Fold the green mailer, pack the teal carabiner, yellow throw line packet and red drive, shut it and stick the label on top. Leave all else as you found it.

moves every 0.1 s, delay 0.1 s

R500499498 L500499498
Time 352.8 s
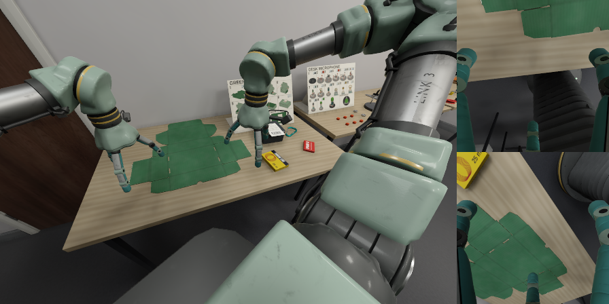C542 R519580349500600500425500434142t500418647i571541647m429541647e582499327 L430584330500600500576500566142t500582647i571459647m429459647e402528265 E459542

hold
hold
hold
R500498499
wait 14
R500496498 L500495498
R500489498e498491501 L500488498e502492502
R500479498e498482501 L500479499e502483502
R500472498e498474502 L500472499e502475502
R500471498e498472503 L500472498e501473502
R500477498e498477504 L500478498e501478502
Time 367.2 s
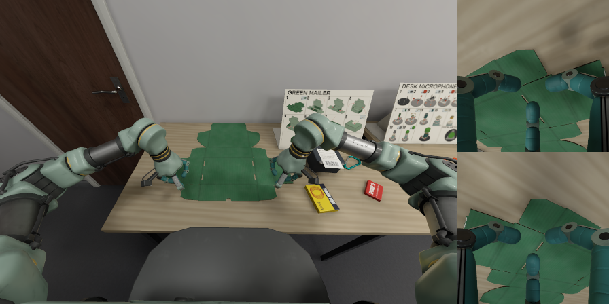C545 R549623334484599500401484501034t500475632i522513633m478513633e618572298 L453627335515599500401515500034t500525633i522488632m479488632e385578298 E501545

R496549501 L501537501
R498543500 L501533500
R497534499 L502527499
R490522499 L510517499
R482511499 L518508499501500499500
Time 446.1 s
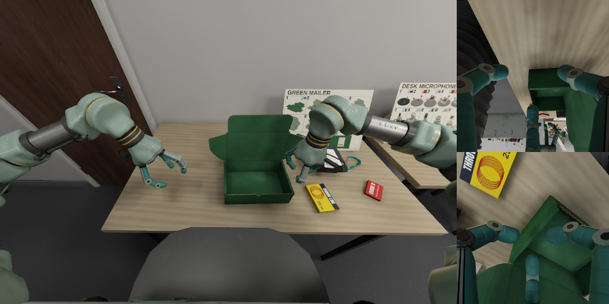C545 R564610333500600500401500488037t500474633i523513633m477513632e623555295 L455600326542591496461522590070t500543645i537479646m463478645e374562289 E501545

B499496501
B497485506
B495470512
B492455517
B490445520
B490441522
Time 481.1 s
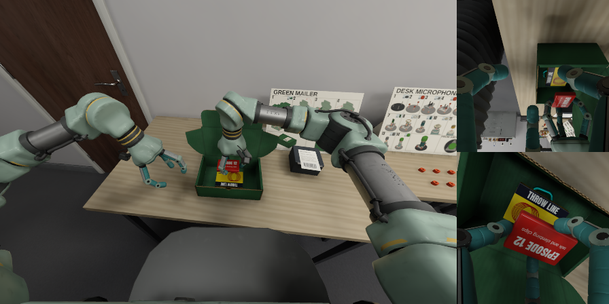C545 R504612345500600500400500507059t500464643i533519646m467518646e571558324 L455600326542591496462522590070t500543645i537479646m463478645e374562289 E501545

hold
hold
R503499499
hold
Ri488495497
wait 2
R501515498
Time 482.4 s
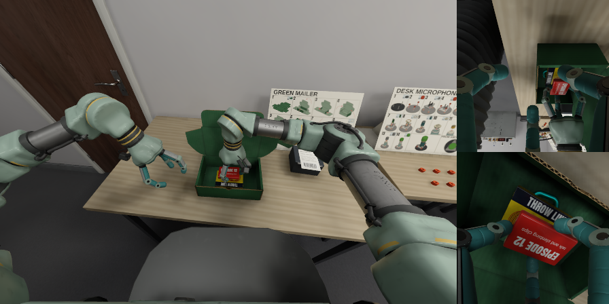C545 R505625345500600500400500507059t500464643i533519646m467518646e572566323 L455600326542591496461522590070t500543645i537479646m463478645e374562289 E501545

R501517499t500501499i497499499m503499499
R501506499t500499501i501500501m499500501
Rt500498503i502501501m498501501
Rt500497503i503502501m497502501
Rt500496502i503502500m497502500
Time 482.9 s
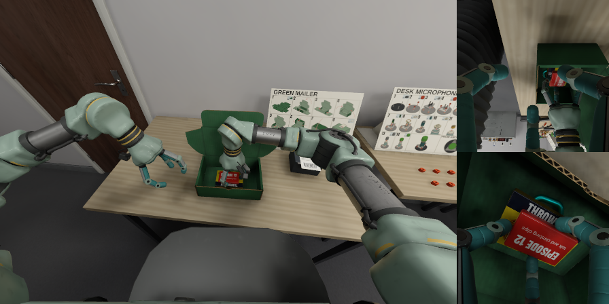C545 R505631345500600500400500507063t500461645i536520647m465519646e571571322 L455600326542591496462522590070t500543645i537479646m463478645e374562289 E501545

Rt500493501i504503500m496503500
Rt500493500i504503500m496503500
Rm496503500
Rt500497500i503502500
hold
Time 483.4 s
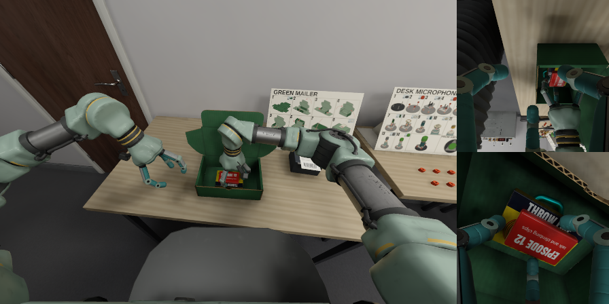C545 R505631345500600500400500507078t500453646i541523647m460523647e571571322 L455600326542591496462522590070t500543645i537479646m463478645e374562289 E501545

R501493499t500499500m499501500 L496499506506504499500
R501484499m499501500 L486500519515512496500
R501474499 L472502534527520494500
R500467498 L457504547537526494500
R500463498 L449505557544529495500
R500461498 L446503564549531498500
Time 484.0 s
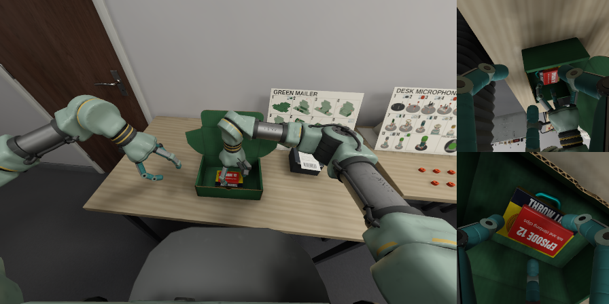C545 R504625345500600500400500507080t500452646i542524647m458524646e571567323 L448601335548587509478502598070t500543645i537479646m463478645e370563283 E501545

R501460486500496500500t500505499i496498499m504498499 L453498570552531502500
R501459463500490500500 L467491574555530506500
R501455443500482500500t500505498i496498498m504498498 L489483573554526509500
R500449433500477500500t500506494i494497494m506496494 L512476567550522511500
R499439437500473500500t500505494i495497494 L529473555542517510500e519511529
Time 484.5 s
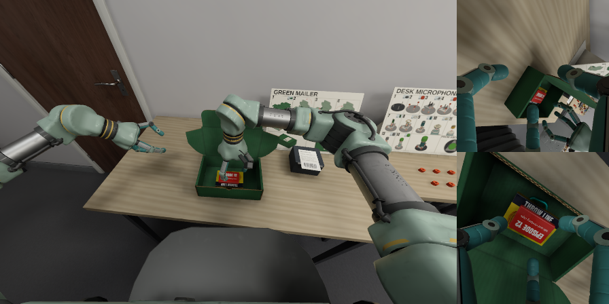C545 R504610337500600500400500499072t500457645i538522646m462522645e574557323 L432600364557570542518439577070t500543645i537479646m463478645e367567276 E501545

R498430448499470500500t500505494i496497494m504497494 L537473542532512509500
R496422465499467500500t500505495i496497494m504498494 L533478528522508506500
R495416484499465500500i496498494m504498494 L522485515
R494415504499464500500i496498495m504498495 L511492506506501501500
R494417522499464500500t500501498i496498497m504498497 L504497501
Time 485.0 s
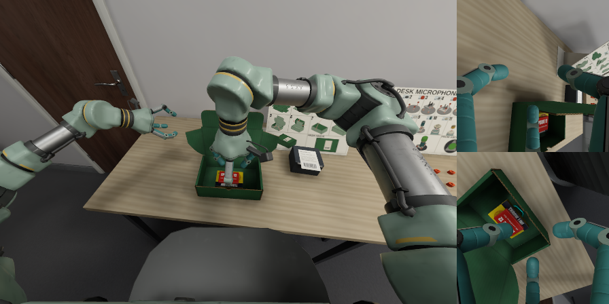C545 R503583318500600501409500459053t500466636i530517636m470517636e572537323 L442591381559555559536416541070t500543645i537479646m463478645e373570285 E501545

R496423538500464500500t500501498i496498499m504498499
R498431552500464500500t500502497i496498499m504498499
R502444563500463501500t500503498i495497500m505497500
R505458571500462501500t500504499i495497500m505497500
R510476575501462501500t500504500i495497500m504497500
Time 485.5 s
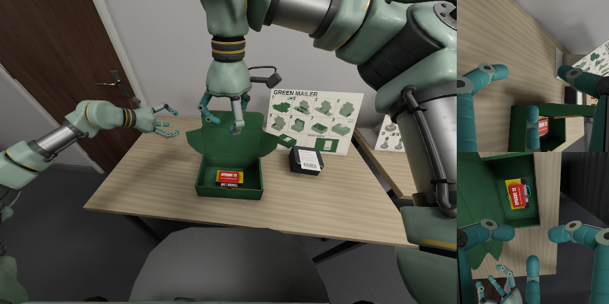C545 R501554333500600499439499421043t500468633i524514633m476514633e567511315 L443590382559554560536416539070t500543645i537479646m463478645e373570286 E501545

R515496574502463501500i495497500m505497500
R518513566502466500500t500504500i495497500m505497500
R519524553502472500500t500506500i495497500m505498500
R516525538501479500500i495497500m505497500
R511518521501487500500t500505500i495497500m505497500
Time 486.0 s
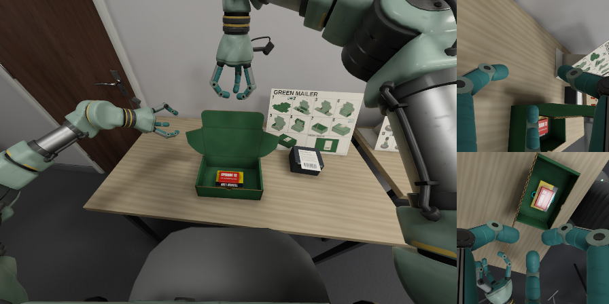C545 R506552361500600499482499402027t500474633i517510633m483510633e557509314 L443591382559554560536416539070t500543645i537479646m463478645e374570286 E501545

Rt500504500i495497500m505497500
Rt500505500i495497500m505497500
R501500498t500505500i495497500m505497500
Rt500505500i495497500m505497500
Rt500505499i495497499m505497499
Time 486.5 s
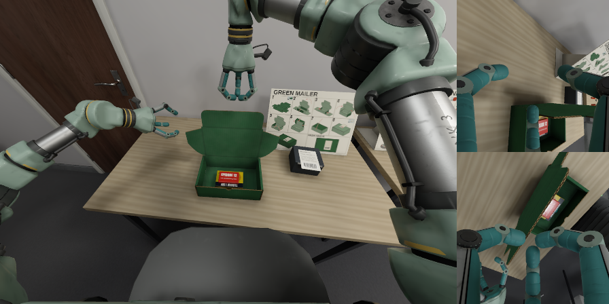C545 R508556366500600500493500400011t500482633i510506633m490506633e556512316 L443590382559554560536416539070t500543645i537479646m463478645e373570286 E501545

Rt500505499i495497499m505497499
Rt500505499
R501500497t500505500 L502498499
Rt500504501
Rt500505501
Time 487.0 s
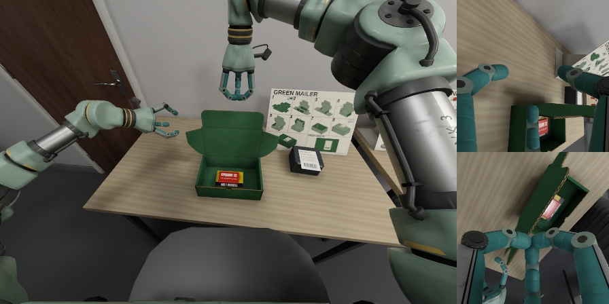C545 R508556366500600500493500400001t500489632i507502634m493503634e556512316 L443591382559554560536416539070t500543645i537479646m463478645e373570286 E501545

Rt500505500
Rt500502498i495498497m505498497
Rt500503497i494497496m506497496
R502500498
R502511497
R503524496m506497496
R503532496
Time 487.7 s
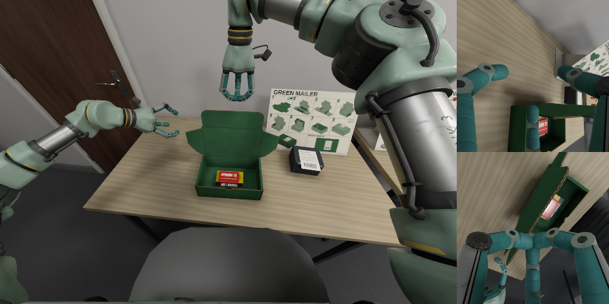C545 R508557366500600500493500400000t500492633i506503635m494503634e556512316 L443590382559554560536416539070t500543645i537479646m463478645e374570286 E501545

R503531496 L502499499
R502522493503500500500
R501514487506500499500
R499509477511500499500
R499511469514500499500e529508500
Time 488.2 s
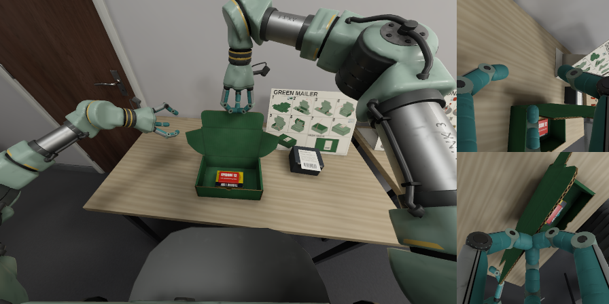C545 R508567365500600502493502400000t500492633i507502634m494503634e562518318 L443591382559554560536416539070t500543645i537479646m463478645e373570286 E501545

R499515465515500499500e529511500
R499519464514500499500t500502499
R499523467513500499500i494499498
R499527471512500499500i494500498
R500533476512499502500t500507497i489497494m511496494
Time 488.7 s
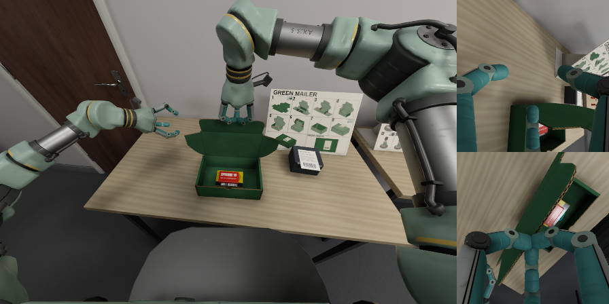C545 R507569353501597523493523403000t500491632i507501632m494502632e573519318 L443590382559553560536416539070t500543645i537479646m463478645e374570287 E501545

R500537481513498506500t500511493i483493488m517493488
R501537485516496511500t500514490i480491483m520490483
R501538489518494514500
R502539495520492515500
R502540501522491514500
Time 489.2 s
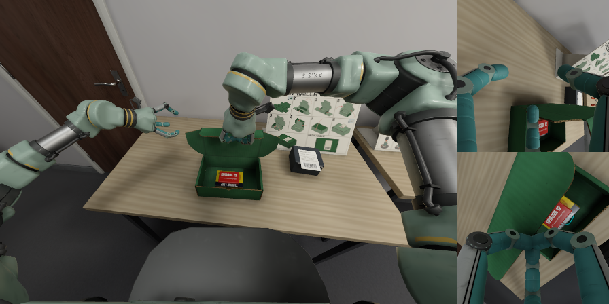C545 R507582346492591541493541409000t500493632i506502632m495502633e582528318 L444591382559554560536416539070t500543645i537479646m463478645e374570286 E501545

R502537506522491513500
R501533509521491511500t500513491i481491484m518490484
R501525509517493508500e514522496
R501516507511496504500m518490483e504494497
R500491496501501498500e491463499
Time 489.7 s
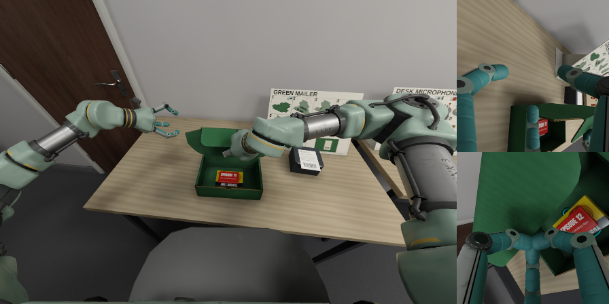C545 R506596349472573562494564423000t500493632i506502633m495503633e592545318 L443591382559554560536416539070t500543645i537479646m463478645e373570286 E501545

R501466483490505494500e485445496
R511452474486502495500t500505498i489495493m510494493
R525452472487496498500t500485509i510507507m489506507
R541461475491490501500t500470512i528518512m471517512
R552469481496486502500t500468511i531519511m469518511
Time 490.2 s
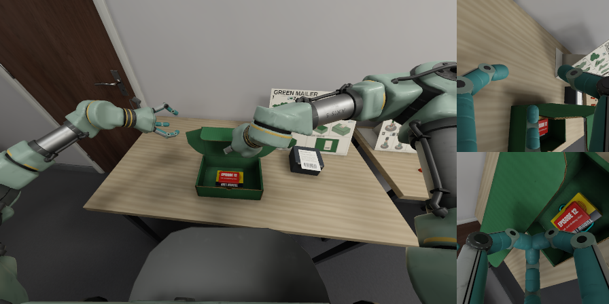C545 R509586344476578557496558419000t500491634i507503634m494503635e593529314 L443591382559553560536415539070t500543645i537479646m463478645e374570286 E501545

R558479488501484502500t500477505m477514506
R560487494506483501500t500490502
R561493500510482501500e569523439
R561497504512482500500
R561501510512484500500
